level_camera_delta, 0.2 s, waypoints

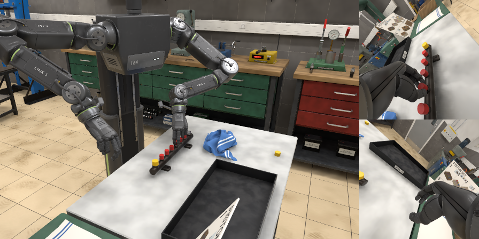R -210 427 727, -1 100 0, 85 1 -53, 31, tips 13 18 105, 20 61 105, 5 61 106, -8 34 55, -18 33 50. L -10 539 1024, 0 100 0, -6 0 100, 9, tips 13 -28 104, 20 -50 105, 5 -49 105, -8 -36 47, -18 -35 43. Base. Camera 603, 0 40 92, 100 -1 0

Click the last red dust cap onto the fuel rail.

R500500500500500500500t500500500i500500500m500500500r500500500l500500500 L500511500500500500491t502481493i498511496m500510496r500501501l500500501 B500500500
